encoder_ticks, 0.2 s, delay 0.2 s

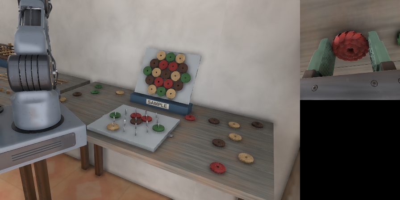R joints -69 43 117 -1 20 46, 203 364 35, 1 0 -100, -39 92 0, 53. Torso joints 556. Base. Camera -100 -742 524, 61 70 -37, 77 -64 6
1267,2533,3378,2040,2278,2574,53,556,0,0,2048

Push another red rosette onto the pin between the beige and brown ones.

1373,2417,3452,2043,2321,2465,44,556,0,0,2048
